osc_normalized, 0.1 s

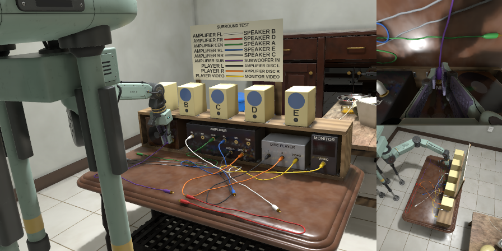R 879 200 73, 24 -3 -97, 11 99 -1, 10. Base. Camera -380 -588 562, 85 45 -28, 45 -89 -8

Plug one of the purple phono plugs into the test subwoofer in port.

[0.015, -0.004, 0.003, 0.000, 0.000, 0.000, 1.00, 0.000, 0.000, 0.000]
